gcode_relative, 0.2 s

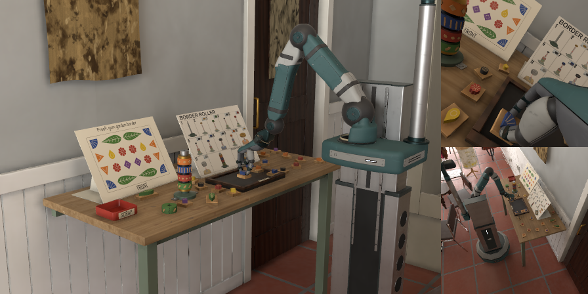R 152 -446 76, 16 -2 -99, -6 -100 1, 10, tips 15 28 125, 15 63 125, 7 44 68. Base. Camera 1841 891 674, -74 -64 -23, -66 76 0

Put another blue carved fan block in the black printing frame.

G91 G1 X0.0 Y0.0 Z0.0 A0.0 B0.0 C0.0 S0.0
M100 (base) 13.5 0.0 0.0
